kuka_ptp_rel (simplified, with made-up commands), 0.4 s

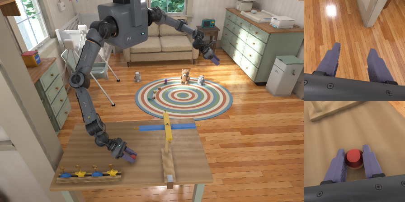R joints 8 49 -29 52 -23 28 -148, 504 -495 27, 74 39 -55, 47 -88 0, 33. L joints 11 66 -22 119 -40 -62 -69, 529 425 295, 71 32 -63, 41 -91 0, 52. Torso joints 528. Base. Camera 1071 -949 937, -54 60 -58, 76 65 -3

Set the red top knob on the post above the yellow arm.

R: PTP_REL {A1 -4.03, A2 1.33, A3 3.74, A4 2.88, A5 -0.74, A6 -0.12, A7 -0.48}
R: GRIP(22.6)
L: PTP_REL {A1 -0.06, A2 0.01, A3 -0.04, A4 0.06, A5 0.06, A6 -0.04, A7 0.02}
